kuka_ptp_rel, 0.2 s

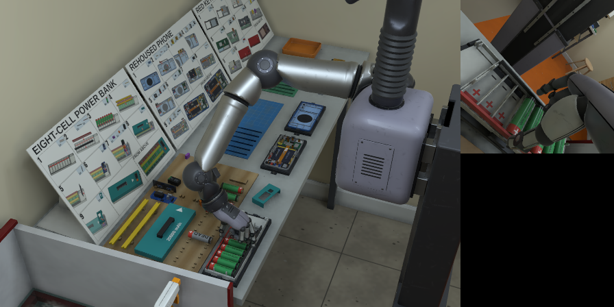R joints 100 -8 45 80 -27 -64 -128, 332 97 36, 1 0 -100, -100 1 -1, 48, tips 13 -3 105, 13 81 105, 5 36 62, -8 34 55. Torso joints 828. Base. Camera -64 1010 1065, 33 -72 -61, -92 -40 -1

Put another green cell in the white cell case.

PTP_REL {A1 0.83, A2 0.51, A3 0.30, A4 0.48, A5 0.19, A6 -0.51, A7 -0.02}
GRIP(48.1)
SET_ring({ring_x 0.0, ring_y -0.1, ring_z 1.1})
